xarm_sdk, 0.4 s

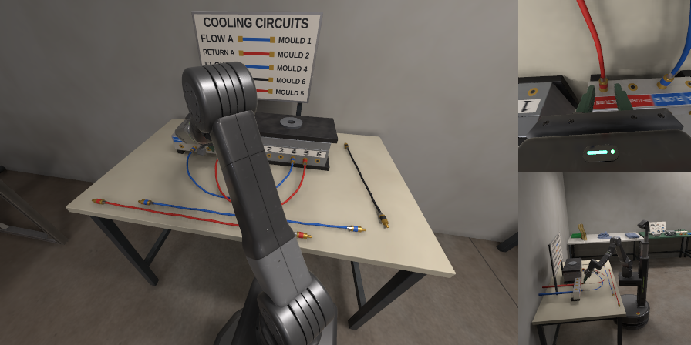R 557 437 86, 48 9 -87, -19 98 0, 36. Base. Camera -88 29 571, 73 24 -64, 32 -95 0
arm.set_servo_cartesian([557.4, 437.3, 85.5, -180.0, 29.5, -169.0])
arm.set_gripper_position(275)
base.move(0.0, 0.0, 0.0)

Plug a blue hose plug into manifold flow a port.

arm.set_servo_cartesian([505.3, 451.6, 114.5, -179.9, 29.5, -152.1])
base.move(0.1, 0.0, 0.0)
